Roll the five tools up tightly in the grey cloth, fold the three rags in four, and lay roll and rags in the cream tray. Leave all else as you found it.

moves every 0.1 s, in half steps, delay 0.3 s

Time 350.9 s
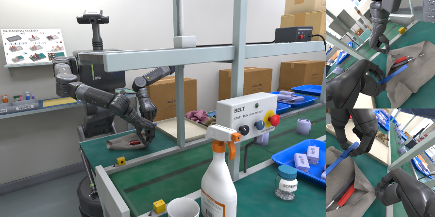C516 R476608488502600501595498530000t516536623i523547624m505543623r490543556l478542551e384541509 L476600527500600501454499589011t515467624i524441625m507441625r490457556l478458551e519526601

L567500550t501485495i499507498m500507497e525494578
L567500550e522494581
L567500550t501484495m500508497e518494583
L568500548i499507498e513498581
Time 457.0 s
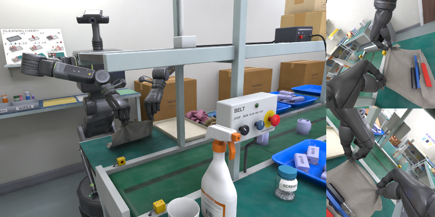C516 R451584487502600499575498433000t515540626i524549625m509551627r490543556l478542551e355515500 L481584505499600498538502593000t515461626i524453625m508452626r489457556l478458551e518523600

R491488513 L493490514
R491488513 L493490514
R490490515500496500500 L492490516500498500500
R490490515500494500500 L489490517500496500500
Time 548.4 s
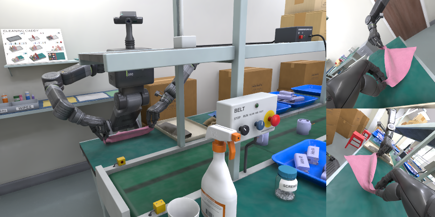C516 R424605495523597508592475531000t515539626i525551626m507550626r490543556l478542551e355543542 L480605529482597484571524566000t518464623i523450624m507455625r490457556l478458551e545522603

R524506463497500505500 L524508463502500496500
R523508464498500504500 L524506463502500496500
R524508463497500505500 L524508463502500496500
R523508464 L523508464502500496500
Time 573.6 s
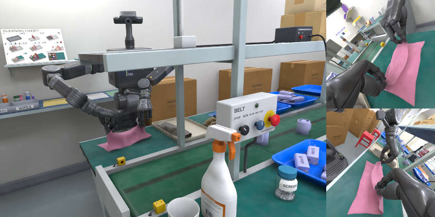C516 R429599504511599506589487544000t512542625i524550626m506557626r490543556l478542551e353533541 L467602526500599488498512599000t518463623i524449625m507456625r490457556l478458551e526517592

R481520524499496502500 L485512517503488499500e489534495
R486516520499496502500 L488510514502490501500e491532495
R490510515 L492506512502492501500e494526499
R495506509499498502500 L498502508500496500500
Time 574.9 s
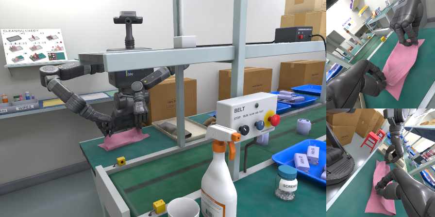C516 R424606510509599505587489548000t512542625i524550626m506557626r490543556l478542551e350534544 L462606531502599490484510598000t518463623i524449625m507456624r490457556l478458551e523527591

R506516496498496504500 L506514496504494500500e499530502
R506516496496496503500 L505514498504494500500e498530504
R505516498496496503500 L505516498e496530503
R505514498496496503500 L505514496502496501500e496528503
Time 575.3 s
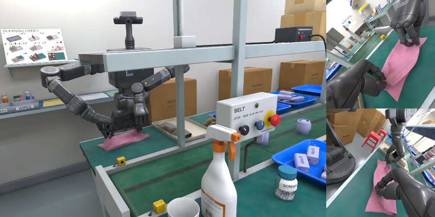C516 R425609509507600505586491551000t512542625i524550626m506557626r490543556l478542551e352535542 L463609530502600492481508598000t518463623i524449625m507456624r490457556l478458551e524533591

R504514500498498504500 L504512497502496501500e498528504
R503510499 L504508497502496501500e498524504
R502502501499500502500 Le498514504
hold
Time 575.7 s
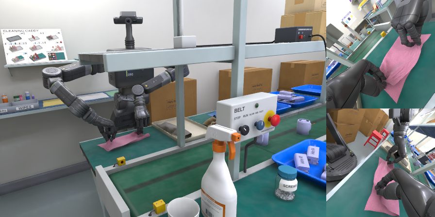C516 R425613508505600503585494553000t512542625i524550626m506557626r490543556l478542551e354537541 L464612529502600495478506597000t518463623i524449625m507456624r490457556l478458551e524538592

hold
R501498503 L501498503
hold
R501498503498498504500 L502500501502498501500
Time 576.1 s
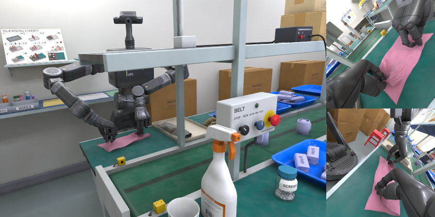C516 R425613508505600503585495553000t512542625i524550626m506557626r490543556l478542551e355536541 L464613529502600495477505597000t518463623i524449625m507456624r490457556l478458551e524540593

R503500504496494507500 L502504501508494502500e492514498
R503502504494492508500 L499504502510492503500
hold
hold
hold
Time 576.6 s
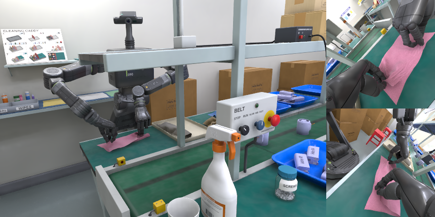C516 R426614508501600501583499555000t512542625i524550626m506557626r490543556l478542551e356536540 L464614529500600499474501597000t518463623i524449625m507456624r490457556l478458551e523542593

hold
hold
L499500502
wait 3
R498500499t505517494i498491497m500492496r500500501 L500500504t498490497i499503499m499502498r500500501e500512504
R496500498t504501498i500505500m500503498r500499504l501499503 L499500506t498502500i500492501m500489501r500502503l500500502e502518505
R495500497t503482499i501518501m500515499r500498509l501498507 L500500509t497515501i501481501m501474502r500502505l501503505e504522506
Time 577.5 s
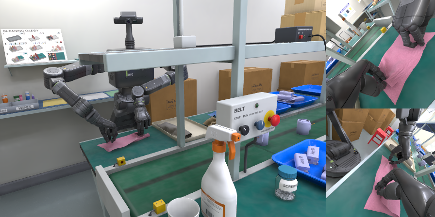C516 R426614508500600500583500556000t512542625i524550626m506557626r490543556l478542551e356536540 L464614529500600500474500596000t518463623i524449625m507456624r490457556l478458551e523542592

R494498499t503476499i500526501m499519500r500499506l500498505 L500500509t497521502i501477501m500471502r500502508l501504506e502520505
R495500497t502476499i499528498m500516500 L501500507t498521501i500477500m499475500l501502506e501520507
R496500498t500488499i498523496m500507500r500500502l500500502 L501500507t499511500i499483499m498482499r500500504e501520507
R496500498t500496500i498516496 L501500507i499488499m498488499r500500502e501520507
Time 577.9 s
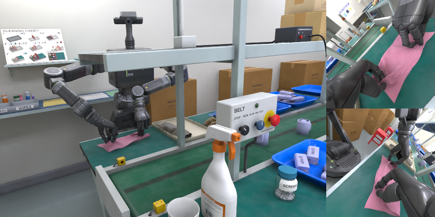C516 R425614508500600500583500556021t515529625i524560626m506569625r490541563l479540557e356536540 L463614530500600500474500596024t516474624i524435625m507436625r490460561l479461556e524546594

R496498498i499507499r500500502 L500500509t500501500m499493499l500500501e501520507
R494498499i501497502r500500501l500500501 L500498509i500499500m500497500e499520506
R494498499i501493503r500499501 L500498509t500492500i500502501m501500501e499520506
R495498497t500505500i501497502m500499500 L498498508t501486498i500507500m501506500r500499498l500499498e499518506
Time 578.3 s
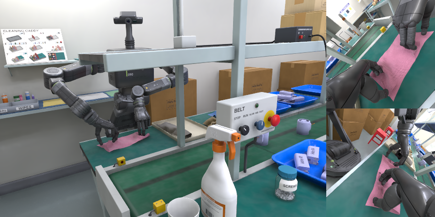C516 R424614507500600500583500556049t515517624i522584622m506577625r490541565l478540559e356536540 L463614531500600500474500596051t515484624i523417625m505418624r490460566l479461559e524549595

R495498497t501511499i500497501m500496500r500500498l501500498 L498498508t501480497i500510500m500510500r500500497l501500497e499518506
R495498497t501516497i500494499m500493498r500500497 L498500508t501485497m500509499r500500497l501499497e498520508
R494498499t501512498m500494499r500500497l501501497 L500500509t500492499i500506500m500506500r500500497l501499497e498520508
R494498499t500505499r500500497 L499498511t500499501r500500497e498520508
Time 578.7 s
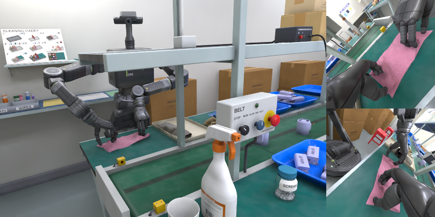C516 R423614506500600500583500556041t515521624i523581625m506575625r490540565l478540559e355536540 L463614532500600500474500596034t516471623i523423625m506422624r490459564l479461558e525553597

R496498500t499487502i500500501m500505502r500500502l500500502 L500498509t499503501r500500497l500500498e497518505
Rt499485502i500502501m500507501r500500502l500500502 L499500506t499504501r500500497l500500498e496512503
Rr500501503 Lt500503501r500499498
Ri501502500r500500502l500499501 Lt500503501
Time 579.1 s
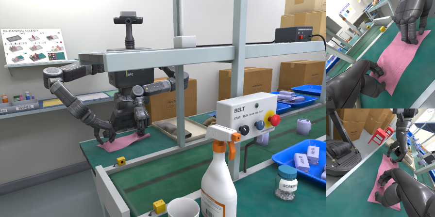C516 R421614505500600500583500556028t516530623i523575625m506571624r490540562l479540556e355536541 L463614534500600500474500596022t516465622i523428625m506428624r490460561l479460555e525557598

Rl500499501 Lt500503501i501500500r500499501l500500501
Lt500503501m500499501r500500503l500500502
Rl500500501 Ll500501503
Ri500502501 Lr500500503
Li500499500r500500502l501500502
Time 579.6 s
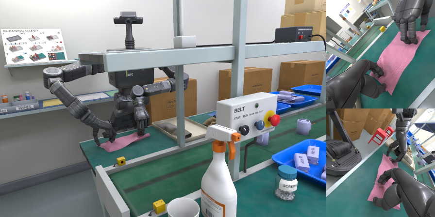C516 R421614505500600500583500556044t515518624i524576625m506577625r490540566l479539559e355536541 L463614534500600500473500596026t515469623i523428625m506428624r490459559l479460554e525557598

Lt500501500r500500502
R501500503 Ll500500501
hold
Lr500500501l500501501
Ri500502500
R501498503 L501496503t500501500
R501494503 L501490503e496506503
R501488503 L502482501e497510505
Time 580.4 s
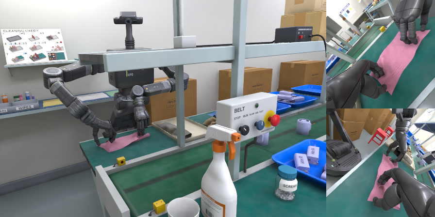C516 R421614505501600500583500556044t515517624i524576626m506577625r490540566l478539560e355536541 L463614534500600500474500596028t515471624i524427625m506427625r490459564l479461558e525557598

R501480503 L501474503t500508501r500500502l500500501e498508504
R501476503i500499499 L501470503t500511501i500497501m500497500e498502499
R499476502 L501468503l500500501
R499480502i500499500 L502472501
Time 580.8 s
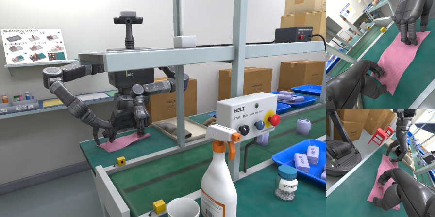C516 R421612505500600500583500556045t515517624i524578626m506577625r490540566l478539560e355536541 L463611534500600500474500596031t515473624i524427625m506427625r490459565l479461558e525559599

R499482502 L499478502i500499500
R501488503 L499486502
hold
L501496503
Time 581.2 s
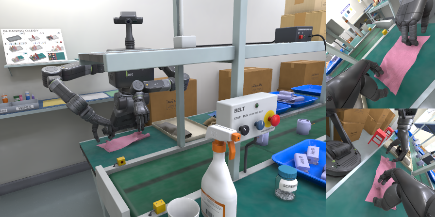C516 R421608505500600500583500556044t515517624i524577625m506577625r490540566l478539560e354534541 L463606534500600500473500596043t515482625i524424626m506424625r490459566l478461559e525558599

hold
hold
R511498505504498497500
R524500510507496490500
R537504515510494485500e522512487
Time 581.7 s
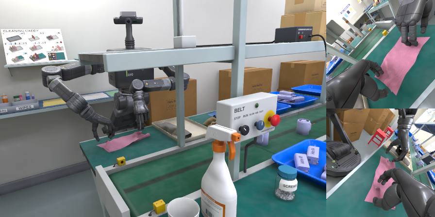C516 R421608505500600500583500556044t515517624i524577626m506577625r490540566l478539560e353534541 L463605534500600500474500596043t515482625i524424626m506424625r490459566l478461559e525557599

R542508515512492481500e527516487
R532514512509494487500
R512518506
R500516504
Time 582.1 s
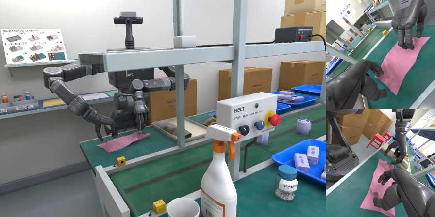C516 R428609508509599507580489559044t515517624i524577626m506577625r490540566l478539560e357536539 L463605534500600500474500596043t515482625i524424626m506424625r490459566l478461559e525557599

R492512503
R488506501
R482500500
R478500500
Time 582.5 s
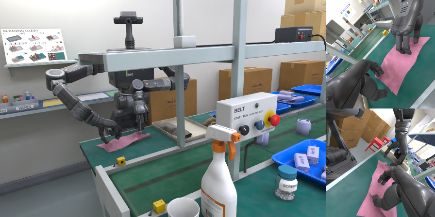C516 R429613509511599509579486559044t515517624i524577626m506577625r490540566l478539560e359539539 L463605534500600500474500596043t515482625i524424626m506424625r490459566l478461559e525557599

R475500501
R477500502t500498501
R479500503t500497501
R481496502t501496501
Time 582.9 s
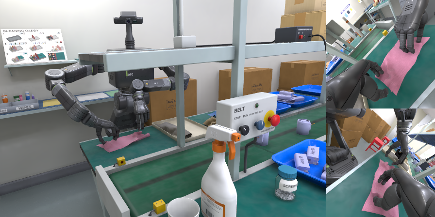C516 R425613508512599508579486559042t515519624i524577626m506577625r490540566l478539560e357538540 L463605534500600500474500596043t515482625i524424626m506424625r490459566l478461559e525557599

R481492502
R488480501t501496500
R496470503
R501468503t500501500
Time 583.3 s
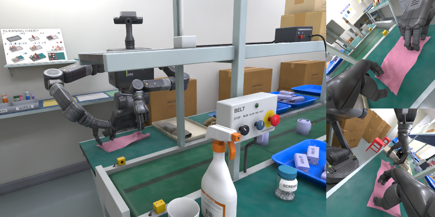C516 R421612508511599509579486559044t515517625i524577626m506577625r490540566l478539560e355538541 L463606534500600500474500596043t515482625i524424626m506424625r490459566l478461559e525557599

R501474503
Rt500502500
hold
hold
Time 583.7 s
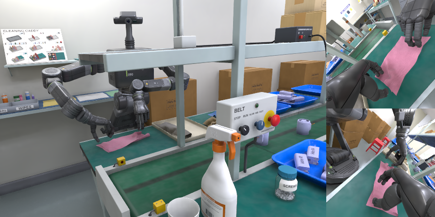C516 R420608508511599509579486559045t515516625i524577626m506577625r490540566l478539560e353536542 L463605534500600500474500596043t515482625i524424626m506424625r490459566l478461559e525557599

L502500501506504501500
L505502498512506504500
L508504497518510505500
R501496503 L509508496521510504500
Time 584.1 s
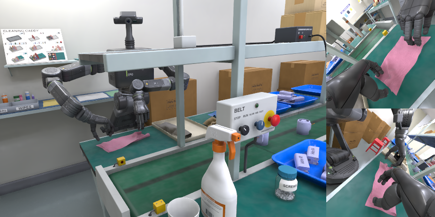C516 R420607508511599509579486559044t515517625i524577626m506577625r490540566l478539560e353536542 L463606534500600501474499597043t515482625i524424626m506424625r490459566l478461559e525557599

L505514498514508503500
L502518501
L503520504
L504520502
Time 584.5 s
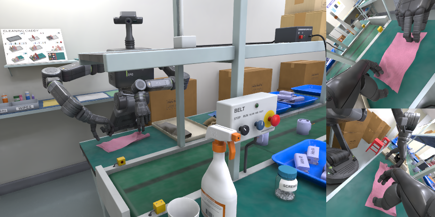C516 R420607508511599509579486559044t515517625i524577626m506577625r490540566l478539560e353536542 L464608533498599513481486597043t515482625i524424626m506424625r490459566l478461559e525556598

L505516498
R501498503 L509510496
L513504493
L514500489
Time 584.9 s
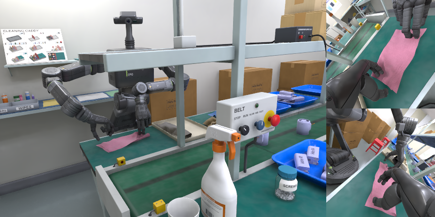C516 R420607508511599509579486559044t515517625i524577626m506577625r490540566l478539560e353536542 L464612533498599514481486597043t515482625i524424626m506424625r490459566l478461559e525558599

L516498490
L517498489
L517496489
L514496489
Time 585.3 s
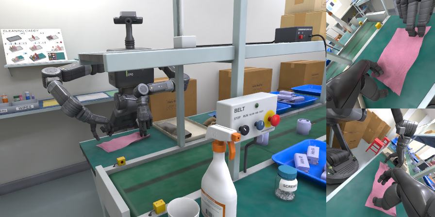C516 R420607508511599509579486559044t515517625i524577626m506577625r490540566l478539560e353536542 L467613531498599514481486597043t515482625i524424626m506424625r490459566l478461559e525558599

L513488493e503486495
L509480496
L504470500
L501468503
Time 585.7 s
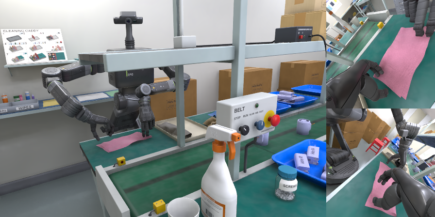C516 R420607508511599509579486559044t515517625i524577626m506577625r490540566l478539560e353536542 L470612529498599514481486597043t515482625i524424626m506424625r490459566l478461559e526557599

L501470503
L501478503
L501486503
hold
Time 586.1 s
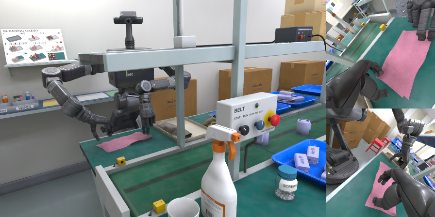C516 R420607508511599509579486559044t515517625i524577626m506577625r490540566l478539560e353536542 L470607528498599513481486597043t515482625i524424626m506424625r490459566l478461559e527554598

hold
hold
R505496507497498501500i500499500m500499501 L500498500499506502500
R511496510 L499498497499512502500
R515496514496498500500m500499500 L501498494498520504500
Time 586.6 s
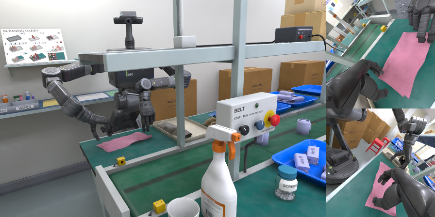C516 R420607508511599509579486559044t515517625i524577626m506577625r490540566l478539560e353536542 L470605528498599514481486597043t515482625i524424626m506424625r490459566l478461559e527554598

R518496518496498500500 L502498492497526505500
R519498523495496502500e498492499 L502498492497530505500
R522498523495496502500 L500498491495530504500
R522496523495496502500 L500498491495530504500
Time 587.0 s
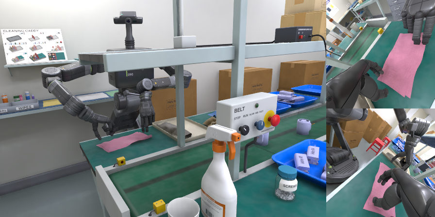C516 R423607510511599506578487561043t515517625i524576626m506576625r490540566l478539560e352536542 L470605527497599513494487599043t515482625i524424626m506424625r490459566l478461559e529554599

R520496522495496502500 L500498491495530504500
R520496522495496502500 L500498491495530504500
R520496522496496500500 L500498491497530505500
R522496523496498500500 L500498491497528505500e503492499
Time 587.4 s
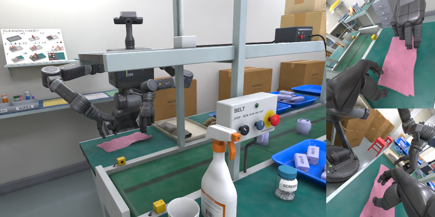C516 R427607514510599503577491564043t515517625i524576626m506576625r490540566l478539560e353535542 L470605524497599511515489598043t515482625i524424626m506424625r490459566l478461559e531554600

R520498522495498502500 L500498491495528504500
R520496522495496502500 L500498491495530504500
R521496520495496502500 L502498492497530505500
R523496521496496500500 L499498493497530505500
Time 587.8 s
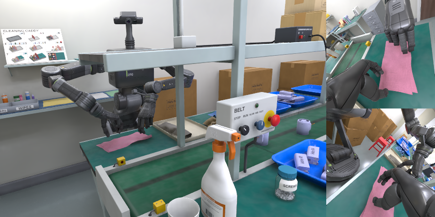C516 R431607518509600500575493565043t515517625i524576626m506576625r490540566l478539560e353534542 L470605522496599510535492593043t515482625i524424626m506424625r490459566l478461559e532553600

R522498523494496499500 L499498493495530504500
R520498522495496502500 L499500493495530504500
R520498522495498502500 L499498493495530504500
R523498521495498502500 L499500493497528505500
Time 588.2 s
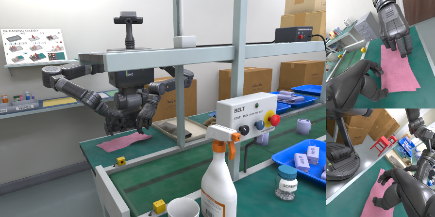C516 R435607521508600496574496568043t515517625i524576626m506576625r490540566l478539560e354534541 L470606520495599509554496584043t515482625i524424626m506424625r490459566l478461559e531553600

R523500521496498500500 L501502494497526505500
R528504523e516498490 L502504496498518504500
R534506526 L501506498
R538506526 L500508500
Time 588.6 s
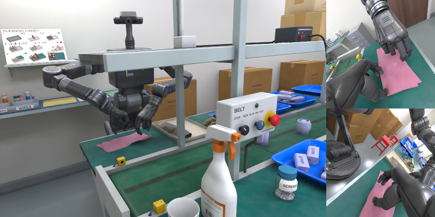C516 R440607525508599493572499569043t515517625i524576626m506576625r490540566l478539560e355534540 L470606518493599508569499572043t515482625i524424626m506424625r490459566l478461559e528555599

R538508526 L500510500
R538510526 L501512503e497498496
R537510524 L501512503e500494496
R532508521 L501508503e500492496
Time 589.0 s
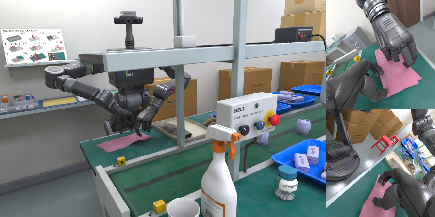C516 R447609530508599493572499569043t515517625i524576626m506576625r490540566l478539560e360535538 L470608517493599508572500570043t515482625i524424626m506424625r490459566l478461559e526556599

R523506516 L501504503e499494497
R512502511 L501502503
hold
hold
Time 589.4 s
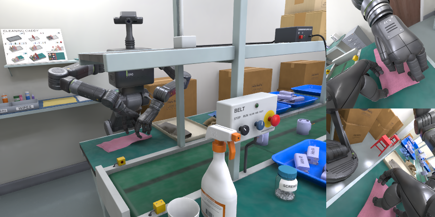C516 R453611534508599493572499569043t515517625i524576626m506576625r490540566l478539560e364537536 L470611517493599508572500570043t515482625i524424626m506424625r490459566l478461559e526554598

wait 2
R499504502499498502500 L501504503
R499510502 L501510503e497496496
R501516503 L499514502e496494495
R501514503 L501514503e496494495
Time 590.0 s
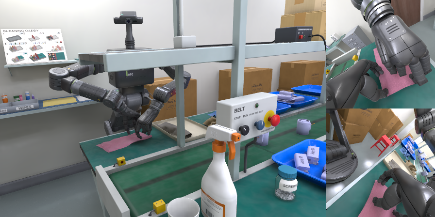C516 R453611534508599493572499569043t515517625i524576626m506576625r490540566l478539560e365537536 L470611517493599508572500570043t515482625i524424626m506424625r490459566l478461559e526555598

R501508503 L501508503e496498498
R499504502
Rt500501500
Lt499500499m500501500
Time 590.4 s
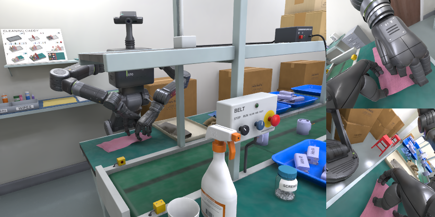C516 R453614534507599493572500570043t515517625i524576625m506576625r490540566l478539560e365538535 L470614517493599508572500570043t515482625i524424626m506424625r490459566l478461559e526553598

hold
R498504499t500506500i500495500m500495500 L499502502t500495500i500506500m500505500
R496504498 L498502499t500496500
R495504497m500495500 L498502499t500496500i500506499
R493504496t500506500i500494500m500495500 L496502498t500495500i500506500m500505500
R493504496i500494500m500495500 L496502498i500505500m500505500
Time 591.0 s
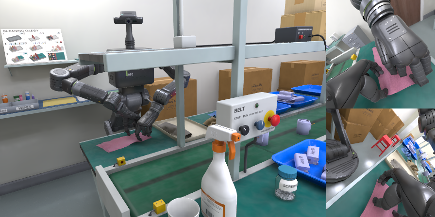C516 R453614534507599493572500570041t515518625i524575626m506573625r490540566l478539560e365538535 L469614517492599507572500570039t515481624i524427626m506426625r490459566l478461559e525553597

R493504496t500505500i500494500m500495500 L496502498i500504500
R493504496t500506499i500493499m500495500 L495502497t500494500i500506500m500505500
R493504496t500506499i500493499m500495500 L495502497m500505500
R493504496t500506500i500493500m500495500 L495502497t500493500i500505500m500505500
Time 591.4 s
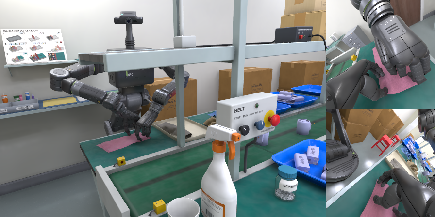C516 R453614533507599493572500570030t515523625i524571626m506567625r490540566l478539560e365538536 L469614516493599508572500570031t515479625i524434626m506431625r490459566l478461559e524553597

R493504496m500495500 L495502497t500498499i500506500m500505500
R491504495t500504500i499494500m500495500 L495502497i500506500m500505500
R489506495t500505500i499491499m500495500 L495502497i500506500m500505500
Rt500505500m500495500 L496502498i500506500m500505500
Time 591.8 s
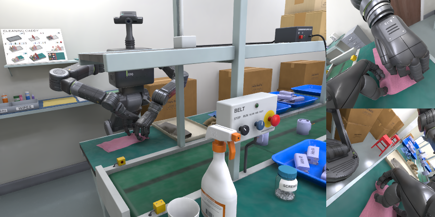C516 R452614532508599493572499570019t515529624i524565626m506561625r490540566l478539560e364538536 L468614515493599508572500570023t516477625i524440626m506437625r490459566l478461559e522553596

Rt500505500i500491499m500495500 Li500506499m500504500
R496504500t500506500i500492499m500495500 L501500503i499507499m500504500
Rt500506500i500492499m500495500 Lm500504500
R496502500t500506500i500498499m500495500 L503498504m500504500
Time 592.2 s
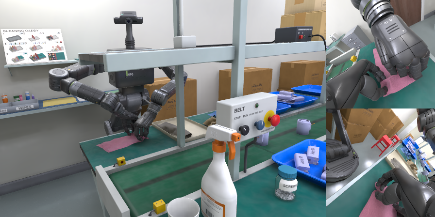C516 R451614532508599493572499570008t515534625i524560626m506555625r490540566l478539560e364538536 L467614514493599507572500570016t516477624i524447626m506443625r490459566l478461559e521553595

Rt500508499m500495499 Lm500504500
Rt500508499m500498499 Lm500505500
Rt500506499i499499500m499496498 Lm500505500
Rt501511496i499495499m499493497r500500499l501500499 Lt499498500m500503500
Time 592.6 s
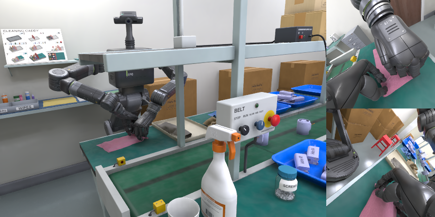C516 R450614531508599493572500570000t515538626i524554625m507552627r490540566l478539560e363538536 L466614514493599507572500570011t516476624i523453625m506447625r490459566l478461559e521553595

Rt501517493i498492498m499489495r500500497l501500497 Lt500491499i499502499m500502498r500500499
Rt502521491i498490496m499487493 Lt500484497i498506498m499505497r500500497l501499498
Rm498488494r500500497l501500497 Lt501480495i498508497m499507496
Rr500500497l500500498 Lr500500497l501499497
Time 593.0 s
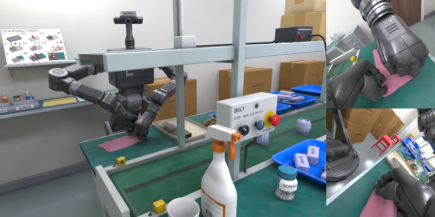C516 R450614531507599493572500570000t515540626i524554626m507552627r490540566l479539559e363538536 L467614514493599507572500570008t516475624i523453625m506451626r490459566l478461559e521553595

Ri498492497r500500497l500500498 Lm500506497r500500497
Rr500500497l500500498 Lt501483495m500506497l500500498
Rr500500497l500501498 Lm500506497r500500497l500500498
Rm502491495l500501498 Lt501482495m499506497l500500498
